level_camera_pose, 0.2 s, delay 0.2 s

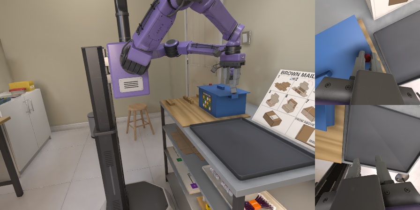R 322 160 822, 0 100 0, 59 0 -81, 36. L 405 240 992, 16 98 -7, -41 0 -91, 16. Base. Camera 407, -2 29 96, 100 7 0
R581540456500600500559500419036 L601560498516598493459500409016 B500500500

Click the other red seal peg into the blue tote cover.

L602563498516598493459500409000
